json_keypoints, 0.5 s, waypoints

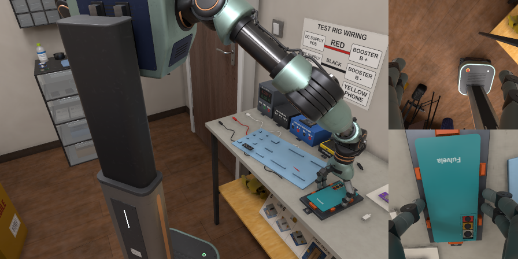R 203 -612 35, -2 2 -100, 63 77 0, 81, tips 0 -50 146, 12 49 147, -12 48 147. L 540 307 251, 0 0 -100, 0 -100 0, 126, tips 0 75 145, 12 -74 147, -12 -74 147. Base. Camera -626 -538 775, 74 41 -54, 45 -89 -6
{"right": {"points": [205.5, -614.6, 154.8, 170.7, -651.2, 34.8, 234.6, -573.0, 35.0], "thumb": [0.0, -49.6, 145.7], "index": [11.5, 48.5, 146.6], "middle": [-11.5, 48.3, 146.9]}, "left": {"points": [540.1, 306.4, 371.1, 539.8, 233.5, 251.0, 539.9, 379.6, 251.1], "thumb": [0.0, 75.1, 145.4], "index": [11.5, -74.1, 146.5], "middle": [-11.5, -74.1, 146.5]}, "base": [0.0, 0.0, 0.000]}

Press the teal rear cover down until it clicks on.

{"right": {"points": [202.5, -612.0, 167.6, 170.4, -651.1, 47.6, 234.6, -572.7, 47.6], "thumb": [0.0, -50.1, 145.7], "index": [11.5, 48.9, 146.6], "middle": [-11.5, 48.5, 146.8]}, "left": {"points": [539.7, 306.6, 371.2, 539.6, 233.5, 251.2, 539.6, 379.6, 251.2]}}
